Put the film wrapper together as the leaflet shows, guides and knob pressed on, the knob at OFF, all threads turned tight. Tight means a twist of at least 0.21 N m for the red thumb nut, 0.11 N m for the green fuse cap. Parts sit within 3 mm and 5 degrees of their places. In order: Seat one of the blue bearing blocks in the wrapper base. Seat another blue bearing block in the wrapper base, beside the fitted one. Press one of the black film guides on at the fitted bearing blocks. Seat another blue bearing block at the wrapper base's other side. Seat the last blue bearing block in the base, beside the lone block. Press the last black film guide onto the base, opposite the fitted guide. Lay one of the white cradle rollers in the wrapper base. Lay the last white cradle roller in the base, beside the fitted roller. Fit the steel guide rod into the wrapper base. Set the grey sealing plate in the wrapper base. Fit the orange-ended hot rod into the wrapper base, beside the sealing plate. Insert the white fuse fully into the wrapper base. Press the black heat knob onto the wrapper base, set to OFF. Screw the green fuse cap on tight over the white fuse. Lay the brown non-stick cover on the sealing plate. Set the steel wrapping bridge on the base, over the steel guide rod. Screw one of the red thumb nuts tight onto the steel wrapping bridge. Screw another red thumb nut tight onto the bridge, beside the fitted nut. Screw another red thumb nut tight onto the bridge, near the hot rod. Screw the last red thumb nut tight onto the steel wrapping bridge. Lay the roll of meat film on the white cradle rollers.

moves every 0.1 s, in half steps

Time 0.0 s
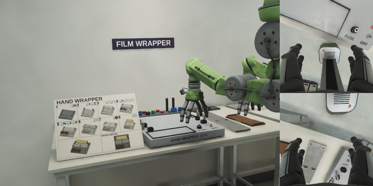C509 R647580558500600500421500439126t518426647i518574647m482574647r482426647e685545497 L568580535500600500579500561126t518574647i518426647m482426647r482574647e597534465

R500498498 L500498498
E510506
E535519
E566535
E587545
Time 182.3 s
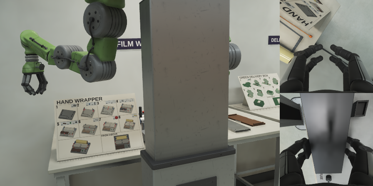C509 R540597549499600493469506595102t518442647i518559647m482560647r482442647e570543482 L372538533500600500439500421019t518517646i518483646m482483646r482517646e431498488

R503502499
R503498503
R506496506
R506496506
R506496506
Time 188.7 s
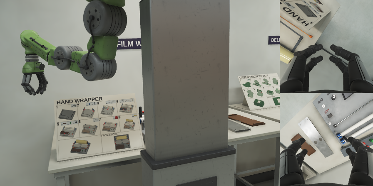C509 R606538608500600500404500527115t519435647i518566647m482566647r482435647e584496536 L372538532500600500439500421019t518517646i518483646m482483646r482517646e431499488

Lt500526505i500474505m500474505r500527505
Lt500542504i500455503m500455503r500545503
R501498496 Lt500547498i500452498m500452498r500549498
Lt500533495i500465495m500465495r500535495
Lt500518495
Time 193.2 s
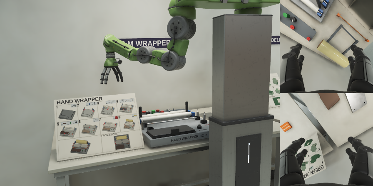C509 R691538697500600500404500530115t519435647i518566647m482566647r482435647e668496627 L455538627500600500437500422126t518574647i518426647m482427647r482574647e513499582

hold
hold
L496508486498494499500t500498500i500502500m500502500r500498500
L490522472498486499500t500492500i500508500m500507500r500492500
L481546454496478499500t500488500i500512500m500512500r500488500e494526486
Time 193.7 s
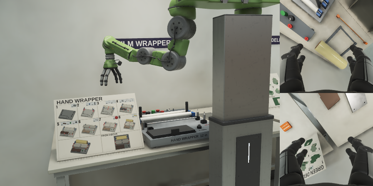C509 R691538698500600500404500530115t519435647i518566647m482566647r482435647e667496627 L453542624500600499443499418121t518569647i518431647m482431647r482569647e513500581

L474566442494470498500t500489500i500511500m500511500r500489500e493538481
L472576435492466500500t500492500i500510500m500510500r500489500e493542475
L471576432492466500500t500494500i500510500m500511500r500489500
L471578432494466500500t500495500i500510500m500511500r500489500
L471578432493466502500t500495500i500510500m500510500r500489500
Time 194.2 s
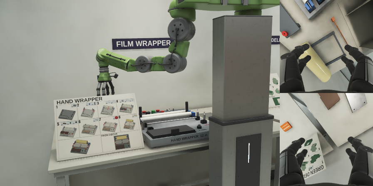C509 R691538698500600500404500530115t519435647i518566647m482566647r482435647e668497627 L446562607503600493470494405092t518556647i518447647m482448647r482552647e510511574

L471580432491466501500t500493500i500510499m500511498r500489497
L471578432491464501500t500492500i500510496m500511494r500489493
L471578432493466504500t500492500i500511491m500512490r500488488
L471578432493466504500t500492497i500513485m500512485r500488486
L471578432491466503500t500492494i500511487m500511489r500489490
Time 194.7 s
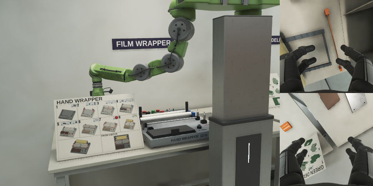C509 R691538698500600500404500530115t519435647i518566647m482566647r482435647e668497627 L437584589505599486502486401062t518544646i518466636m482467635r482532634e506521569

L472576433491466503500t500491491i500510492m500510493r500490495
L472576435492466506500t500491488i500510497m500510498r500490498
L473572439492470506500t500489489i500511499m500511499r500488499
L482558457494478505500t500490493i500512500m500510500r500495500
L491540474497488503500t500492497i500505500m500505500r500495500
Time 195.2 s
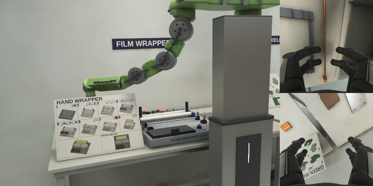C509 R690538698500600500404500530115t519435647i518566647m482566647r482435647e668497627 L431601575507598481527480406035t518530631i518479631m482480631r482520630e499525565

L497520489t500494499i500505500m500504500r500496500
L499504496499498502500t500495500
L502498499t500492500r500498500
hold
Lt500494500
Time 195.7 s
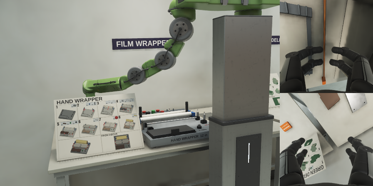C509 R691538698500600500404500530115t519435647i518566647m482566647r482435647e668497627 L431604574507598480530479407019t518519631i518484631m482484630r482516631e499525565

Lt500499499i500503499m500503499r500497499
Lt500496497i500508496m500508496r500492496
Lt500499499i500502499m500502499r500498499
Lt500499501i500498501m500498501r500502501
hold
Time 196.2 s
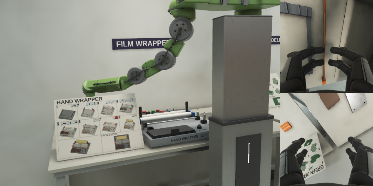C509 R691538698500600500404500530115t519435647i518566647m482566647r482435647e668497627 L431604574507598480530479407012t518516630i518488629m482488629r482513629e499525565

hold
hold
L501500498i500499500
L501510498
L502522499
L502528499
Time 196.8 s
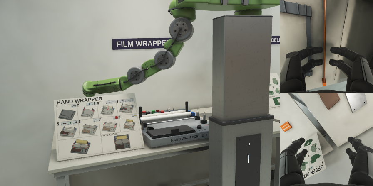C509 R691538698500600500404500530115t519435647i518566647m482566647r482435647e668497627 L431606574507598480530479407016t518516631i518484630m482485630r482515630e498525565

L501530498499502502500
L501526498
L502520499
L502510499
hold
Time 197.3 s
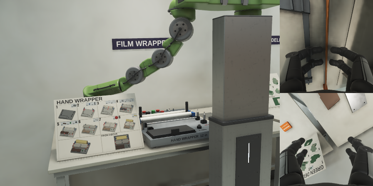C509 R691538698500600500404500530115t519435647i518566647m482566647r482435647e668497627 L431613574506598480529479407016t518516631i518484630m482485630r482515630e496525565

hold
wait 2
Lt500497500i500503500m500503500r500497500
Lt500494500i500505500m500505500r500495500
hold
Lt500496500i500505500m500505500r500495500
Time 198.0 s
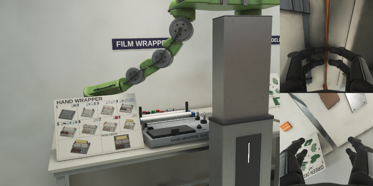C509 R691538698500600500404500530115t519435647i518566647m482566647r482435647e668497627 L431613574506598480529479407008t518511631i518488631m482488630r482512630e497525565

Lt500497500i500505500m500505500r500495500
Lt500497500i500505500m500505500r500495500
Lt500496500i500505500m500505500r500498500
Lt500500499i500501499m500501499r500498499
Lt500498498i500504497m500504497r500495497
Lt500498497i500505496m500505496r500494496
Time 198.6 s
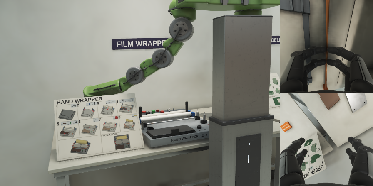C509 R691538698500600500404500530115t519435647i518566647m482566647r482435647e668497627 L431613574506598480529479407001t518509630i518492630m482492631r482509631e497525565

hold
L501492498
L501482498i500504498
L501472498
L502466499
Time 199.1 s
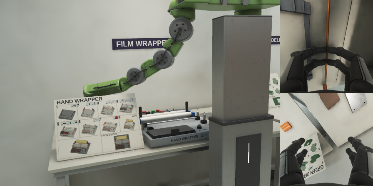C509 R690538698500600500404500530115t519435647i518566647m482566647r482435647e668497627 L431609574506598480529479407000t518509630i518492630m482492630r482509631e498526565

L502466499
L502470499
L502482499
L502492499
hold
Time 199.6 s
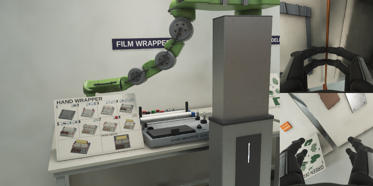C509 R691538698500600500404500530115t519435647i518566647m482566647r482435647e668497627 L431604574506598480529479407000t518509630i518492630m482492630r482509631e499526565

hold
L501482498t500497499i500506497m500507496r500492496
L501464498t500494496i500511493m500512492r500487492
L502440499t500492495i500514491m500515490r500485490
L505424497t500491494i500515490r500484489
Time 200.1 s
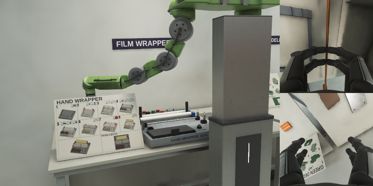C509 R690538698500600500404500530115t519435647i518566647m482566647r482435647e668497627 L430595574505598480529479407000t518509630i518492630m482492630r482509631e500525564

L502412499m500516489r500483488
L502412499i500516489m500517488
L500410500
L501412498
L501412498
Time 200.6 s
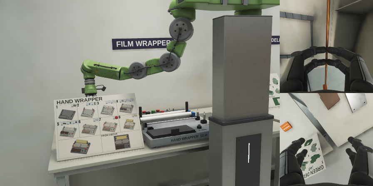C509 R691538698500600500404500530115t519435647i518566647m482566647r482435647e668497627 L430572574505598480529479407000t518508630i518492630m482492630r482509631e501519564

L502412499
L502410499
L502410499
L501410498
L501414498
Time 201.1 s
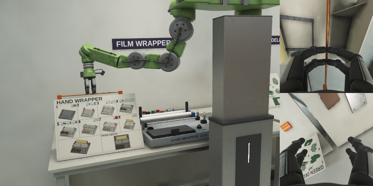C509 R691538698500600500404500530115t519435647i518566647m482566647r482435647e668497627 L430549574505598480529479407000t518508630i518492630m482492630r482509631e500505564

L502430499
L502450499
L501474498
L501490498
hold
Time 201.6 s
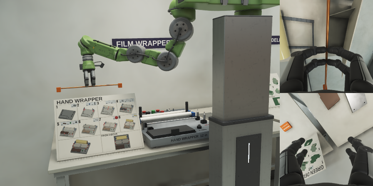C509 R691538698500600500404500530115t519435647i518566647m482566647r482435647e668497627 L430541574506598480529479407000t518508630i518492630m482492630r482509631e499497565

hold
B496501500
B484502501
B469504502
B455506502
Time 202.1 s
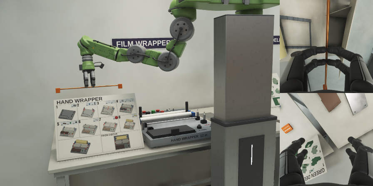C509 R691539692500600499404500529115t519435647i518566647m482566647r482435647e668497620 L431541567506598479529478407000t518508630i518492630m482492630r482509631e500497558

B448508502
B448508502
L502498494 B455507503
B468505502
B485502501
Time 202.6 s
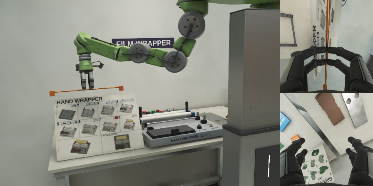C509 R694537664500600501404499528115t519435647i518566647m482566647r482435647e671497597 L435540537506598481530480407000t518508630i518492630m482492630r482509631e503497533

hold
hold
hold
hold
hold
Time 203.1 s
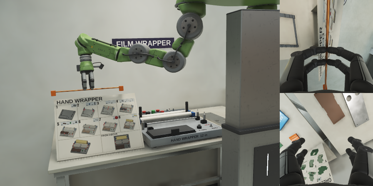C509 R694539669500600500404500529115t519435647i518566647m482566647r482435647e671497597 L435541542506598479530478407000t518508630i518492630m482492630r482509631e504497533

hold
Lt500491495r500482487
hold
L501500509500500500500
hold
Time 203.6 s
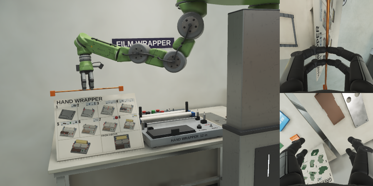C509 R693538667500600500404500528115t519435647i518566647m482566647r482435647e671497597 L435541541506598480530479407000t518508630i518492630m482492630r482509631e503497532

hold
L502496492500500500500
hold
hold
hold
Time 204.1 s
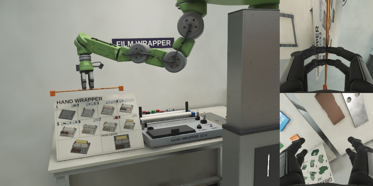C509 R694538667500600500404500529115t519435647i518566647m482566647r482435647e672497596 L435541540506598480530479407000t518508630i518492630m482492630r482509631e503497532

L503480503
L508462507
L527458521502500501500
L547472536504500501500
L565500552504500501500
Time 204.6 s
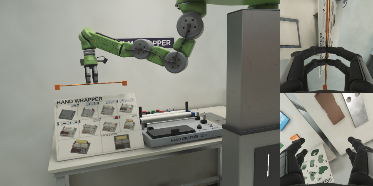C509 R694538667500600500404500529115t519435647i518566647m482566647r482435647e671497596 L441534546505598481530481407000t518508630i518492630m482492630r482509631e508492533

L575526562504500501500
L577540567506500502500
L577544569506500500500
L577544567506500500500
L578544565
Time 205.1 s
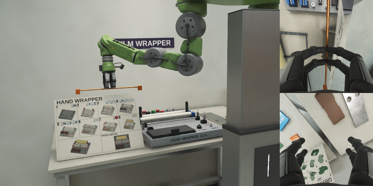C509 R694538667500600500404500529115t519435647i518566647m482566647r482435647e671497596 L461545565503599486530485406000t518508630i518492630m482492630r482509631e523503536

L579544563506498500500
L579542563506498500500
L580544559506500500500
L582544558506500500500e544540501
Re499498502 L584544554506500500500e545536498
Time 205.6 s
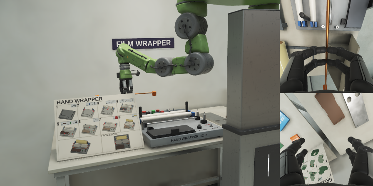C509 R694538667500600500404500529115t519435647i518566647m482566647r482435647e671497596 L483557582502600490531490405000t518508630i518492630m482492630r482509631e535515538

L584544552506500500500
L588544545506500500500e543532489
L590544539506500502500
L594544528506500502500
L597544518506500500500
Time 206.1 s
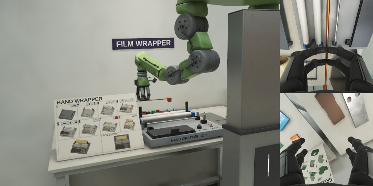C509 R694538667500600500404500528115t519435647i518566647m482566647r482435647e671497596 L507569593500600495531495405000t518508630i518492630m482492630r482509631e548525534

L599542504506500500500
L602540490506500500500
L600536475506500500500
L599530466506500500500
L597522453506500500500
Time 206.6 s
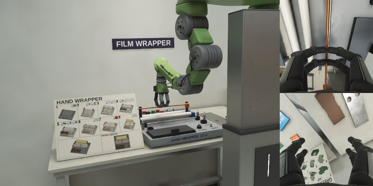C509 R694538667500600500404500529115t519435647i518566647m482566647r482435647e671497596 L534578588498600501531501405000t518508630i518492630m482492630r482509631e559536520

L590516441506500500500
L582518434506500500500
L571526435504500499500
L549546453503500499500
L527562473
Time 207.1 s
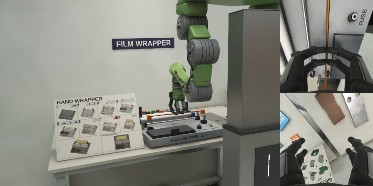C509 R694538667500600500404500529115t519435647i518566647m482566647r482435647e671497596 L552585575497600505531506405000t518508630i518492630m482492630r482509631e564540497

L510554488
L502536494
L499516497
L499504497502500501500
hold
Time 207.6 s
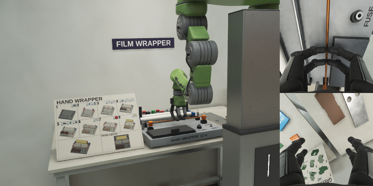C509 R694538668500600500404500528115t519435647i518566647m482566647r482435647e671497596 L553594574498600505531506405000t518508630i518492630m482492630r482509631e564543494

hold
hold
hold
hold
hold
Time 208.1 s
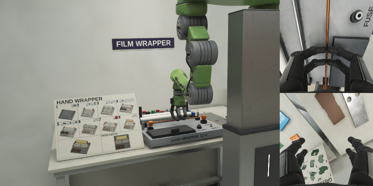C509 R694538667500600500404500529115t519435647i518566647m482566647r482435647e671497596 L553594574498600505531506405000t518508630i518492630m482492630r482509631e564543494

hold
L497498495
L496498494
hold
L499500497
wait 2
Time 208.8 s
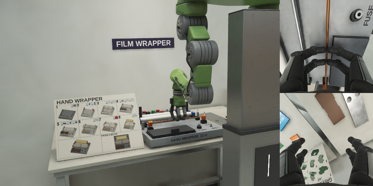C509 R694538667500600500404500529115t519435647i518566647m482566647r482435647e671497596 L553594573498600505531506405000t518508630i518492630m482492630r482509631e564543494

L499500497501500498500
L501504498501500496500
L501506498
L499508497
L499508497
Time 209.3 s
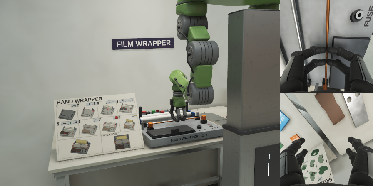C509 R694538667500600500404500529115t519435647i518566647m482566647r482435647e671497596 L553595573499600506531506405000t518508630i518492630m482492630r482509631e564543494

hold
L499502496
L500500494
hold
L499500496
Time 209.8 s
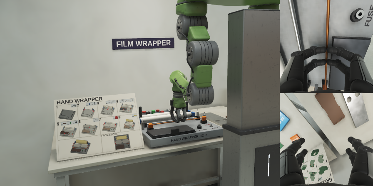C509 R694538667500600500404500529115t519435647i518566647m482566647r482435647e671497596 L553596573499600506531506405000t518508630i518492630m482492630r482508631e564543493

L499502496494500498500
L498504499487500496500
L497504501481500494500
L497504503477500493500
L499502504479500493500
